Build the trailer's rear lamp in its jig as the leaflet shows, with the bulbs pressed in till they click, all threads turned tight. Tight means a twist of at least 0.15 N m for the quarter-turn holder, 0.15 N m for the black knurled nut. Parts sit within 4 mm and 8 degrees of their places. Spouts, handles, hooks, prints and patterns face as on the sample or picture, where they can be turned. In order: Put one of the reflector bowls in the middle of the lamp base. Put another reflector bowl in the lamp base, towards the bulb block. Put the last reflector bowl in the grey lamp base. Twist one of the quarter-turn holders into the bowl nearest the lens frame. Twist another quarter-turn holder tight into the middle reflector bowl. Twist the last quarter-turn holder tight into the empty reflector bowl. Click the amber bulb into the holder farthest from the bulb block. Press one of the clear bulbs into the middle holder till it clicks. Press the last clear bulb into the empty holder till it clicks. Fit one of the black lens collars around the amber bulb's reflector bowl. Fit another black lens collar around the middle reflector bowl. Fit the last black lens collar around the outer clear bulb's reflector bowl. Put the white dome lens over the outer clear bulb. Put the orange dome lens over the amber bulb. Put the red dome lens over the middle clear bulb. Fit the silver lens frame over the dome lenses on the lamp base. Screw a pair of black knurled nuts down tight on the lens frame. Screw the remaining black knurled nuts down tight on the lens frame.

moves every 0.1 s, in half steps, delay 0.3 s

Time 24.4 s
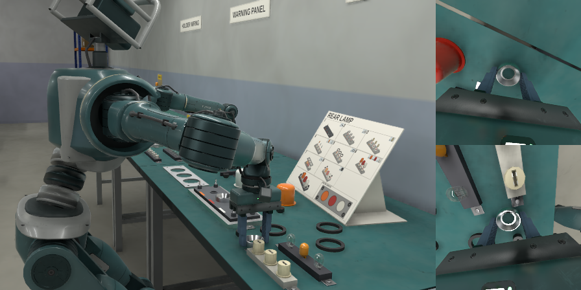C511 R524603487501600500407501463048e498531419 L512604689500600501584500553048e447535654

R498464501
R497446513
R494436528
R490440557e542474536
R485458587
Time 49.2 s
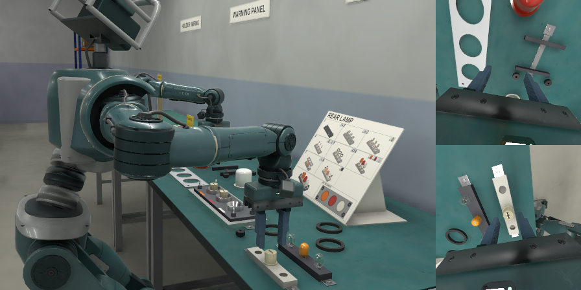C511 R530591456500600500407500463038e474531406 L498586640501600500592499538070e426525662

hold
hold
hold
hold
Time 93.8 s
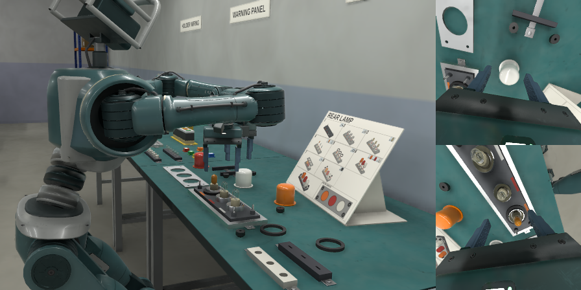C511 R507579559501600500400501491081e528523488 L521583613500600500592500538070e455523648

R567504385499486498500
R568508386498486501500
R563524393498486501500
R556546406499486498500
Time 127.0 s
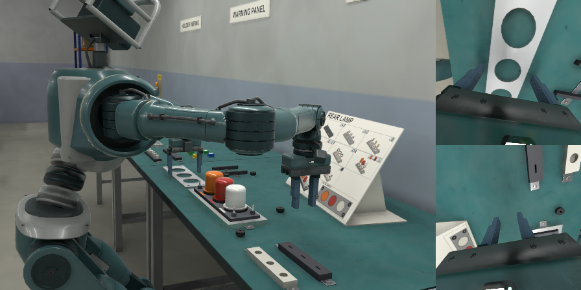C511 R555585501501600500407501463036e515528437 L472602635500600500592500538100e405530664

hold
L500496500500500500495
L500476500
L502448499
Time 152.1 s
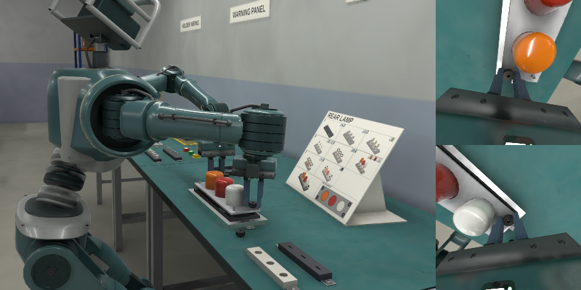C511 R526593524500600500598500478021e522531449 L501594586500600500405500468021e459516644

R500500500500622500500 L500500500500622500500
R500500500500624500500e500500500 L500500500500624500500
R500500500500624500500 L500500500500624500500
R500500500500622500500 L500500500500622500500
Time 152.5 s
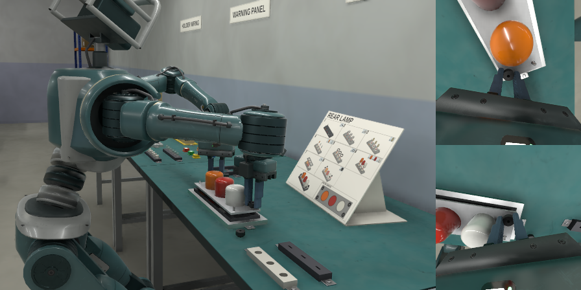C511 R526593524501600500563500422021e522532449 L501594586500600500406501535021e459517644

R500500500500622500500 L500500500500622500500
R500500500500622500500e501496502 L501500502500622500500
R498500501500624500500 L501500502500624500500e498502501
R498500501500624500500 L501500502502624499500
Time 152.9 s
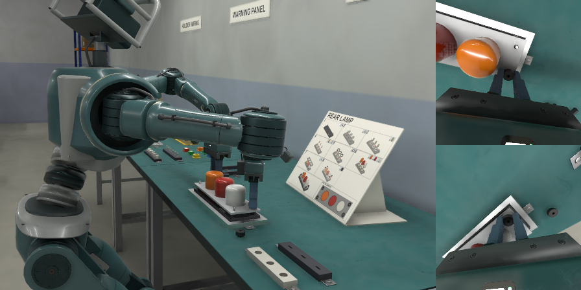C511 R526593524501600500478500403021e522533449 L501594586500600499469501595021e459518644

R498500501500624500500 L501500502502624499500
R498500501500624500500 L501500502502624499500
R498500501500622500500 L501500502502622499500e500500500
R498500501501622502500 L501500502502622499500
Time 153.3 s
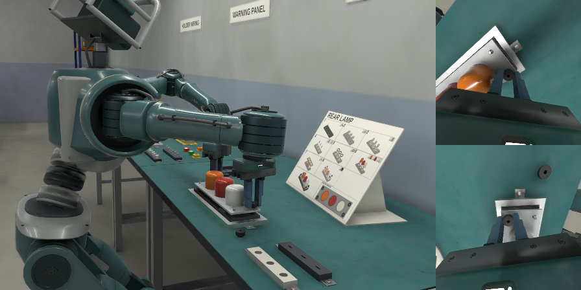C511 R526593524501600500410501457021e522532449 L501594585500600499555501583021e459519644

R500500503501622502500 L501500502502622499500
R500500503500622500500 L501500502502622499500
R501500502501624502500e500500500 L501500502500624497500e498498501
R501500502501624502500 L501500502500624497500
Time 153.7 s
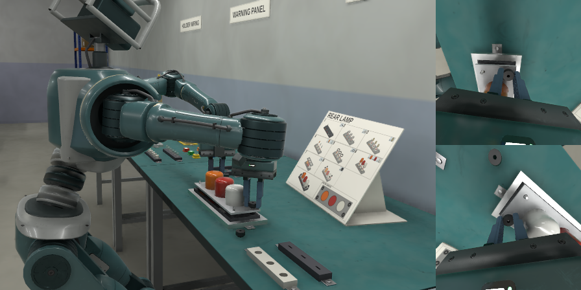C511 R526593524501600500410501543021e522534449 L501594585500600500599500510021e459520644

R501500502500624500500 L503500500500624497500
R501500502500624500500 L503500500499624498500
R501500502500624500500 L503500500499624498500e498500501
R501500502500624500500 L503500500499622498500
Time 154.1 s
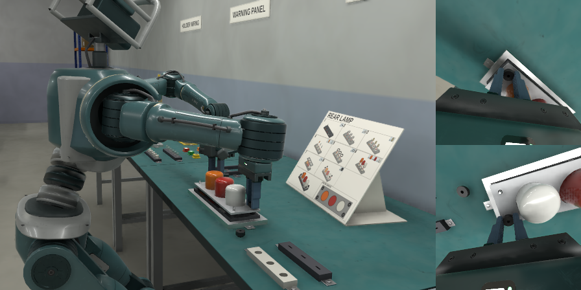C511 R526593524501600500466501594021e522534449 L501594585500600500578500437021e459520645

R503500500500624500500e500498500 L502500499499624498500
R503500500500624500500 L502500499499624498500
R502500499500614500500 L502500499499616498500
R502500499500574500500 L502500499499574498500
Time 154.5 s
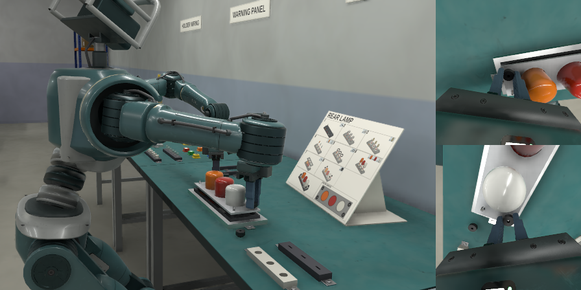C511 R526593524501600500562500579021e522536449 L501594586500600500488500401021e459521645

hold
L502500499499504498500
R500500500500500500500
hold
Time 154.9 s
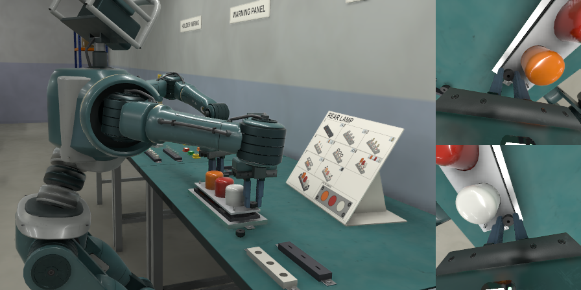C511 R526593524501600500597500524021e522536449 L501594586500600500429500429021e458522645

hold
R502500499500500500510 L502500499500500500510
R502500499500500500506 L502500499500500500506
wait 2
R498500501500492500500 L498500501499492498500
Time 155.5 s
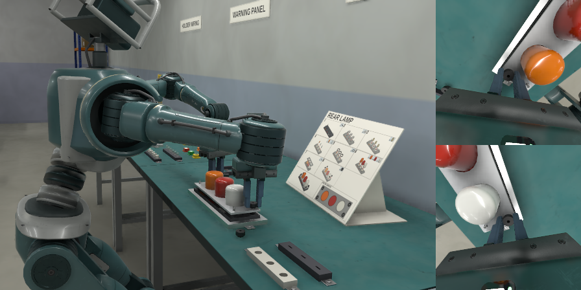C511 R526593524501600500597500524024e522536449 L501594586500600500429500430023e459522645

R498500501500450500500 L498500501499450498500e497494503
R500500500500404500500 L500500500500406500500
R500500500500382500500 L502500499498382501500
R500500500500378500500 L500500500498376501500e502496496
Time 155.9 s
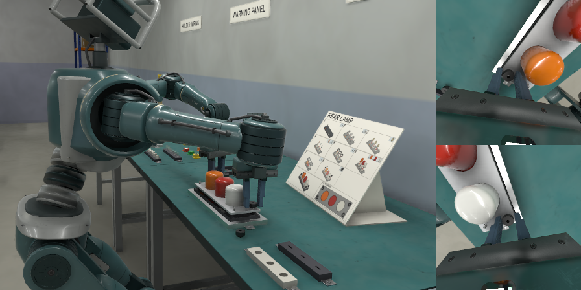C511 R526593524501600500597500524027e522536449 L501594585500600500429500429027e458522645

R500500500500376500500e501494502 L500500500500376500500
R500500500500376500500 L500500500500378500500
R500498500502376499500 L500500500500376500500
R500500500500378500500 L501500502500376500500
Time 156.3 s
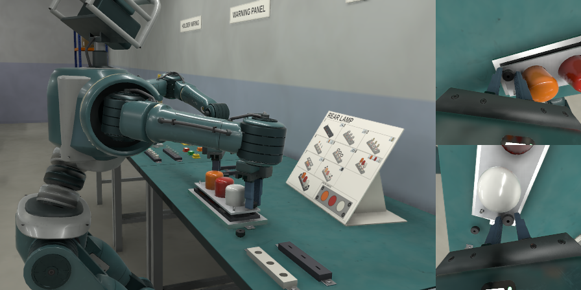C511 R526593524501600500552500586027e522536449 L501594586500600500500500400027e458521645

R500500500500378500500e500492500 L500500500500378500500e498494501
R500500500500376500500 L500500500500378500500
R500500500500376500500 L500500500500376500500
R500500500500378500500 L500500500499376498500
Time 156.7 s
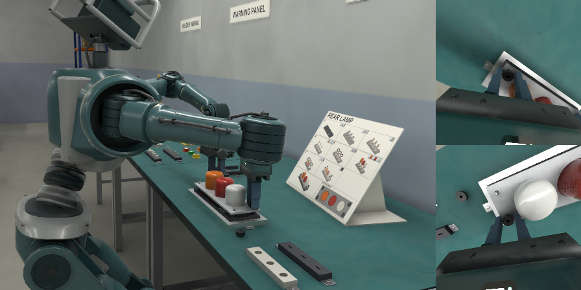C511 R526593524501600500465501594027e522535449 L501594586500600500578500438027e459521645

R500500500500376500500 L498500501499376498500e497496503
R500500500500376500500 L498500501500376500500
R500500500500378500500e500490497 L500500500500378500500
R500500500500376500500 L500500500500376500500e502492496
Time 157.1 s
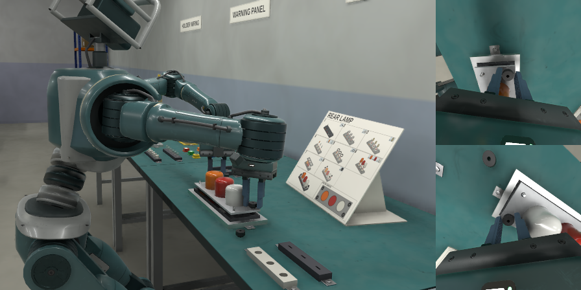C511 R526593524501600500405501532027e522534449 L502594586500600500598500522027e459520645

R500498500500378500500 L500500500500378500500
R502500499500378500500 L500500500500378500500
R502500499500376500500 L500500500499376498500
R500500500500378500500 L500498500499378498500e500492497
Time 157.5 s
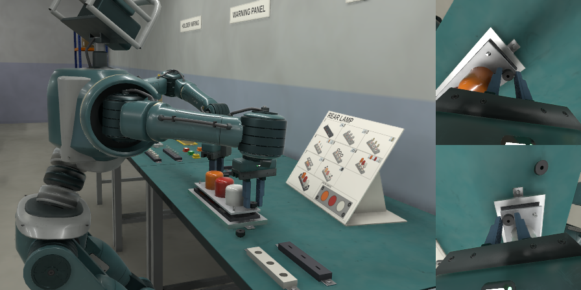C511 R526593524501600500417501445027e522533449 L501594586500600500543500590027e459519644

R500500500500378500500 L500500500500378500500
R500500500500378500500 L500500500498378501500
R500500500500378500500e501492504 L499500498498378501500
R500500500500376500500 L499500498500376500500
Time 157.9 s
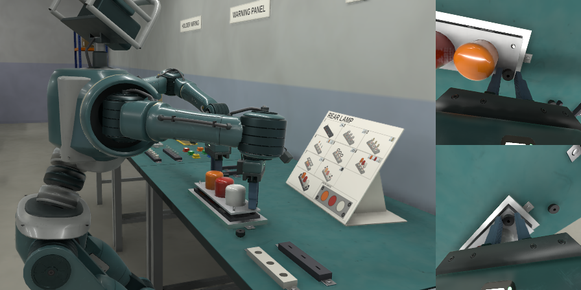C511 R526593524501600500491500400027e522533449 L501594586501600500457501590027e459518644

R500500500500378500500 L500500500500378500500
R500502500500384500489 L500502500500384500489e500492497
R500500500500426500500 L500500500500426500500
R500500500500472500500 L500498500500472500500
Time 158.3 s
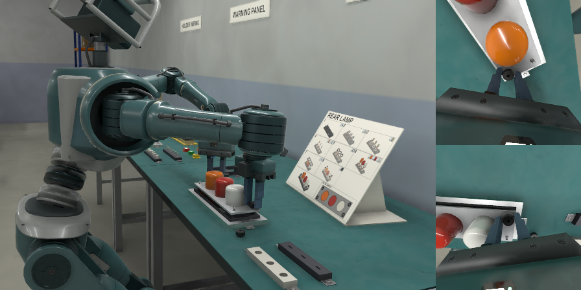C511 R526593524501600500572500430027e522531449 L501594586500600500403500523027e459517644

L500498500
R500500500499508498492 L500498500500508500492
R500500500499550498492 L500498500500550500492
R500500500500594500500e500496500 L500498500500596500500e500504500
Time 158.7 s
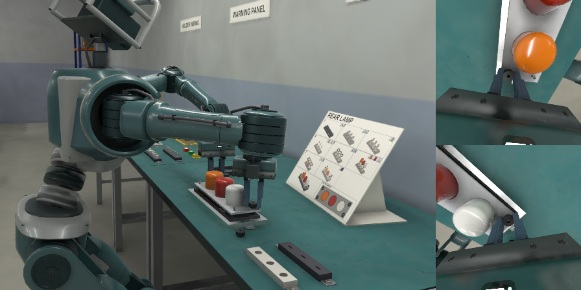C511 R526593524500600500598500478021e522532449 L501594586500600500405500468021e459516644

R500500500500618500500 L500498500500618500500
R500500500500622500500 L500498500500620500500
R500500500500624500500 L500498500500624500500
R500500500498624501500 L501498502500624500500e500500500
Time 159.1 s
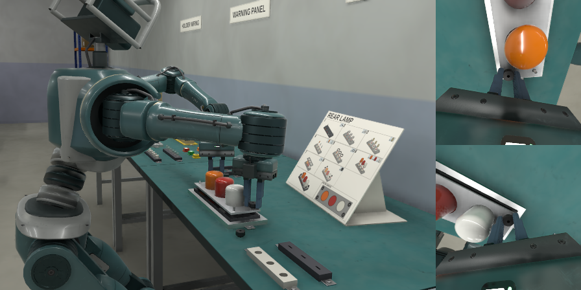C511 R526593524501600500589500455021e522532449 L501594586500600500400500492021e459517644

R500500500498624501500 L500498500500624500500
R499500498500622500500e500496500 L500498500502622499500
R499500498500624500500 L500498500502624499500
R500500500498622501500 L501498502500624500500
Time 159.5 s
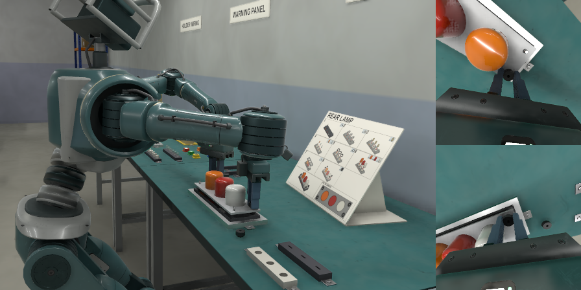C511 R526593524501600500511500401021e522533449 L501594586500600499439501580021e459518644

R500500500500624503500 L501498502500624500500e500500500
R498500501500624500500 L501498502502624499500
R498500501500624500500 L501498502500622497500
R498500501501622502500 L501498502499622498500
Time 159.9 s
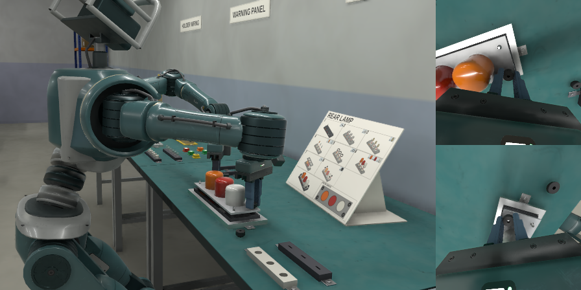C511 R526593524501600500430501429021e522533449 L501594585500600500524501597021e459520644

R498500501501622502500e500500500 L501498502500622500500e500500500
R500500503501624502500 L501498502499624498500
R501500502501622502500 L501498502499622498500
R501500502501622502500 L501498502499622498500
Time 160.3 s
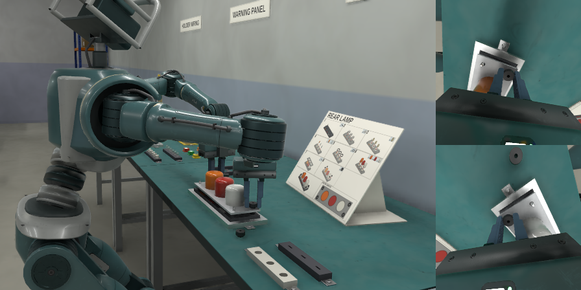C511 R526593524501600500401501511021e522534449 L501594585500600500591500542021e459520644

R501500502500622500500 L501498502499622498500e498500501
R501500502500622500500 L503498500499622498500
R501500502502624499500e499500496 L503498500499624498500
R501500502502624499500 L503498500499624498500e497498503
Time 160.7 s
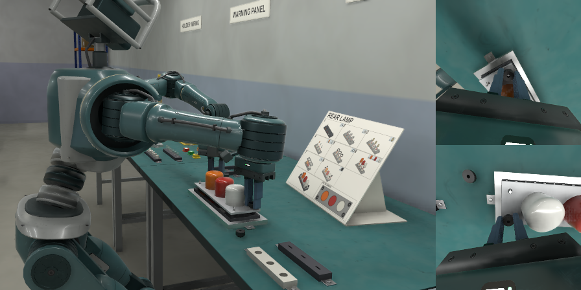C511 R526593524501600499447501585021e522535449 L501595585500600500589500455021e459521645

R501500502500624500500 L503498500499624498500
R503500500502624499500 L502498499499624498500
R503500500502622499500 L502498499500622500500
R503500500500614500500 L502498499500614500500
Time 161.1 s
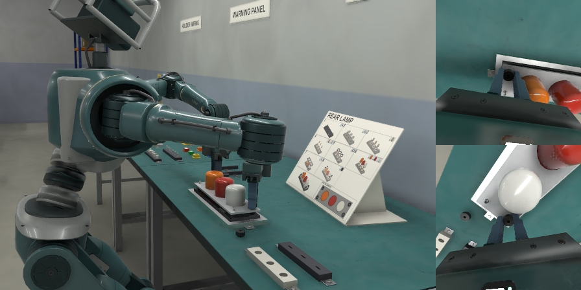C511 R526593524500600499532500595021e522535449 L501595586500600500521500402021e459521645

R502500499500576500500 L502498499499574498500e497496503
L502498499499528498500
hold
hold
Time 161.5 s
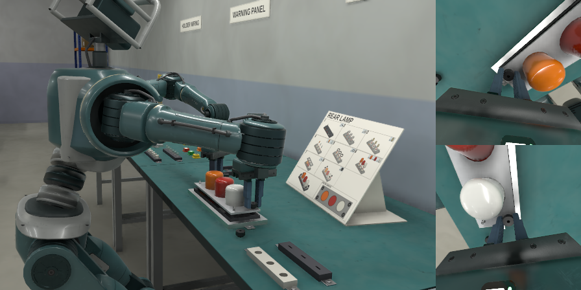C511 R526593524500600500593500536021e522537449 L501595586500600500438500421021e458522645

R500500500500500500510 L500498500500500500510
R500500500500500500506 L500498500500500500506
hold
hold
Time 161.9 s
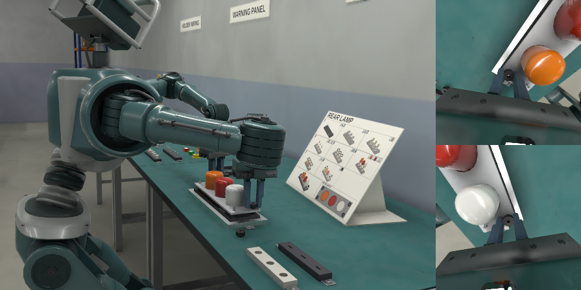C511 R526593524500600500597500524021e522537449 L501595586500600500429500430021e459522645

R500500500500492500500 L500502500500492500500
R500500500500450500500e501492502 L500500500500450500500
R500500500500406500500 L500500500500404500500
R500500500500384500500 L500500500499382498500
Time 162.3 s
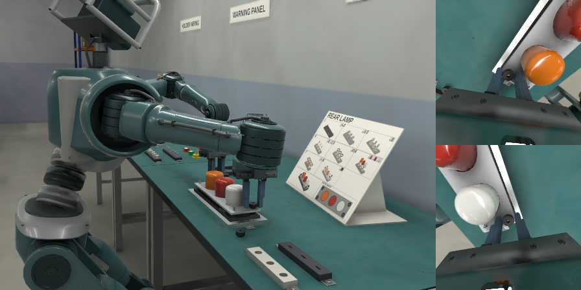C511 R526593524500600500597500524027e522537449 L501594585500600500429500430027e459521645

R500500500500378500500 L500500500499378498500
R500500500500376500500e500492500 L500500500500378500500e502494496
R498500501502378499500 L500500500498378501500
R500498500502378499500 L502500499500378500500
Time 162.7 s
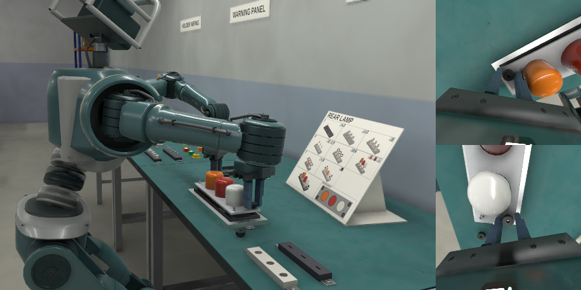C511 R526593524500600500569500572027e522536449 L501594585501600500478500402027e459522645

R500500500500376500500 L501500502500376500500
R500500500500378500500 L500500500500378500500e500494500
R499500498500378500500 L498500501499376498500
R499500498500378500500e500492500 L500500500499378498500
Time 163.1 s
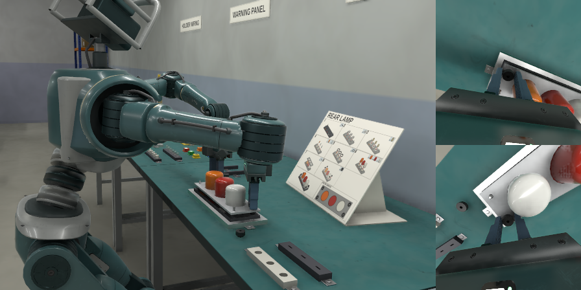C511 R526593524501600500486500599027e522535449 L501594585500600500563500422027e459521645

R500500500500376500500 L500500500500378500500
R501500502500376500500 L500500500498376501500
R500500500500376500500 L500500500500376500500e500494497
R499500498500378500500e500494500 L501500502500378500500
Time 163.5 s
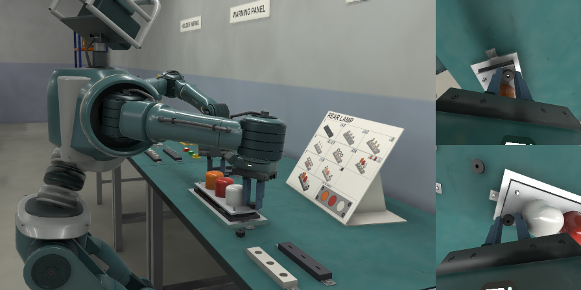C511 R526593524501600500415501552027e522534449 L501594586501600500600499500027e459520645

R499500498500378500500 L500500500500378500500
R502500499500376500500 L500500500500376500500
R500500500500376500500 L498500501500376500500
R501500502500378500500e501494502 L500500500500376500500
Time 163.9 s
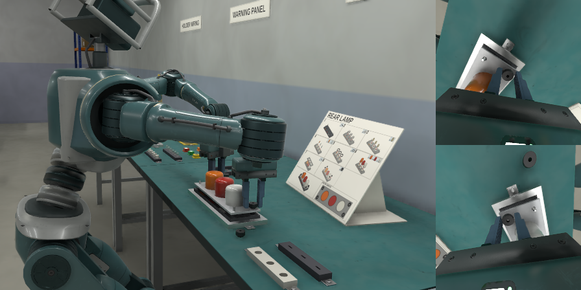C511 R526593524501600500406501466027e522534449 L501594586500600500563500578027e459519644

R501500502500378500500 L500500500500376500500
R500500500500376500500 L500500500500376500500e500492497
R500500500500376500500 L500498500500376500500
R500500500500378500500e500492497 L499500498500378500500
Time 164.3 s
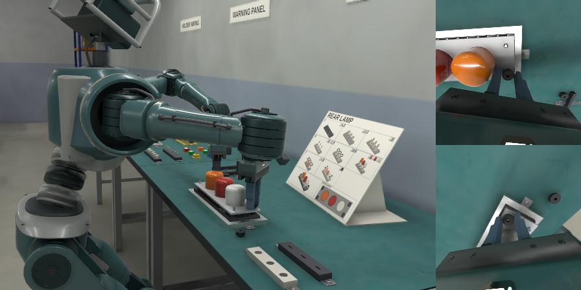C511 R526593524501600500468500405027e522533449 L501594586500600500478500598027e459519644

R501498502500376500500 L499500498500378500500
R500498500500378500500 L499500498500378500500e502488496
R500500500500386500489 L500500500500386500489
R500502500500426500500 L500500500500426500500
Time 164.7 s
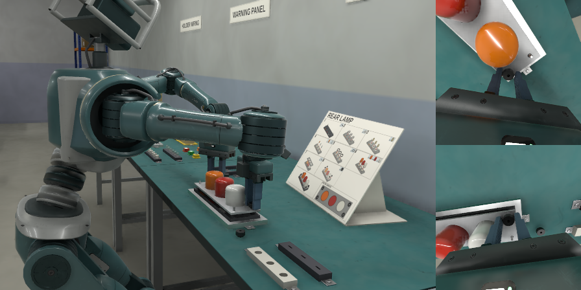C511 R526593524501600500554500416027e522532449 L501594586500600500410500543027e459518644

L500500500500470500500
R500500500500496500500 L500500500500496500491
R500500500500506500491 L500500500500508500500
R500500500500546500500 L500502500500546500500
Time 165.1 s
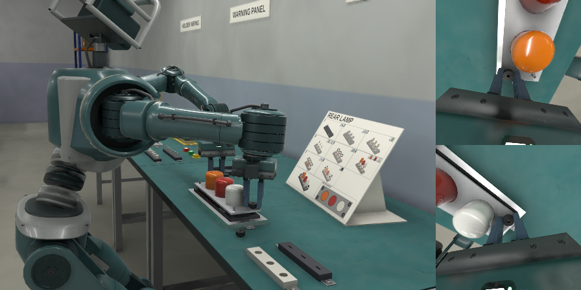C511 R526593524501600500597499476022e522531449 L501594585500600500404500470021e459516644

R500500500500588500500 L500502500500588500500
R500500500500610500500 L501502502500610500500
R500500500500612500500e500500500 L501500502500614500500
R500500500500616500500 L501500502500616500500
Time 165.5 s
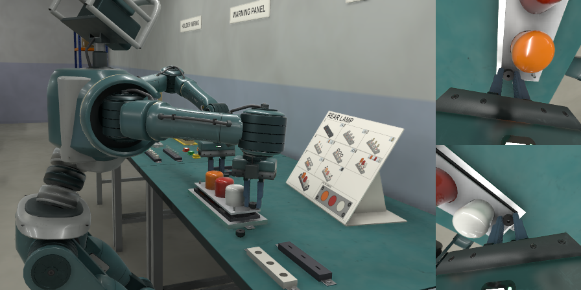C511 R526593524501600500594499466021e522532449 L501594585500600500402500481021e459517644

R500500500500614500500 L501502502500612500500
R500500500500614500500e500500497 L501500502500612500500
R500500500500614500500 L501500502500614500500e498502501
R500500500500614500500 L501500502502614499500
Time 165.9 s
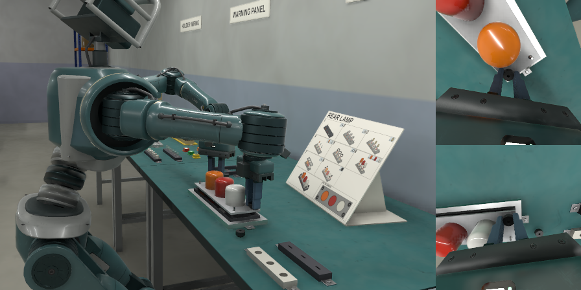C511 R526593524501600500540500408021e522532449 L501594585500600499419500558021e459518644

R500500500500614500500 L501500502502614499500
R500500500501616502500 L501500502500614500500e500500500
R498500501500614500500 L501500502502612499500
R498500501500614500500 L501500502502614499500
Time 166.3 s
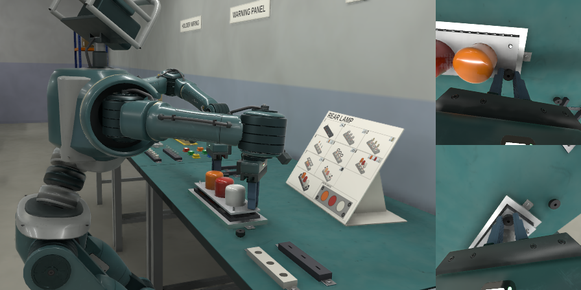C511 R526593524501600500459500409021e522532449 L501594585500600499487501599021e459519644

R498500501501614502500 L501500502502614499500
R500500500500614500500e500502500 L501500502502614499500
R501500502500614500500 L501500502502614499500
R501500502500614500500 L501500502500614500500e500498500
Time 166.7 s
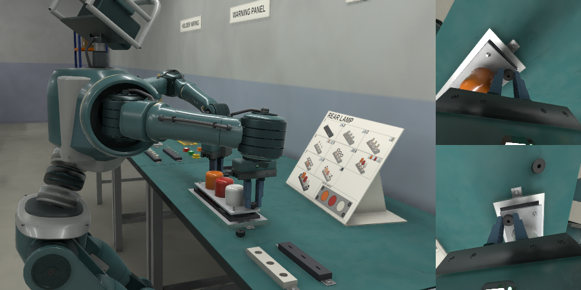C511 R526593524501600500405501469021e522534449 L501594585500600500565500576021e459520644

R501500502500614500500 L503500500499612498500
R500500500500614500500 L503500500499612498500
R501500502500612500500e500502500 L503500500499614498500
R501500502500614500500 L503500500499614498500
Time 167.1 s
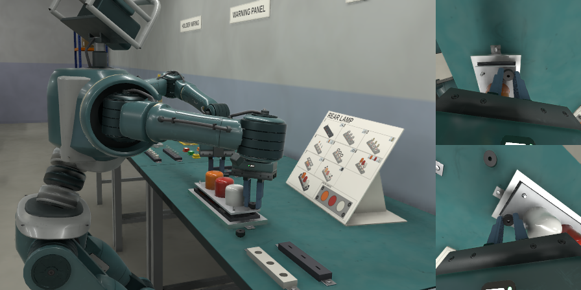C511 R526593524501600499413501550021e522534449 L501594586500600500600500504021e459521645

R501500502500614500500 L502500499499614498500e498498501
R501500502500614500500 L502500499499614498500
R501500502500614500500e500502500 L502500499499614498500
R501500502500616500500 L502500499499616498500
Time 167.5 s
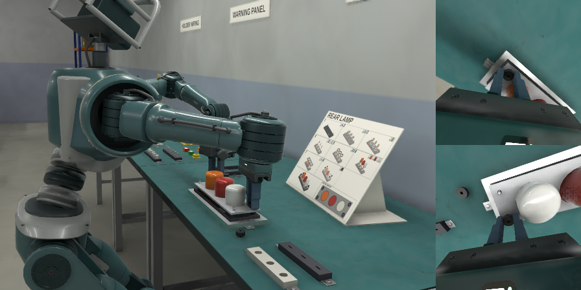C511 R526593524501600500478500597021e522535449 L501594586500600500571500429021e459521645

R500500500500608500500 L502500499500608500500
R502500499500572500500 L502500499500570500500
R503500500500532500500 L500500500500532500500
hold
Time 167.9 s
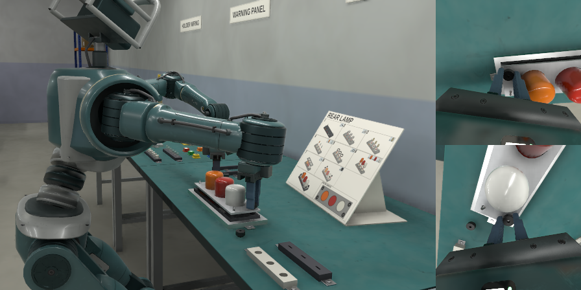C511 R526593524500600500556500583021e522536449 L501594586500600500497500400021e459522645

L500500500
R503500500500506500510 L500500500500504500510
R503500500500506500506 L500500500500504500506
hold
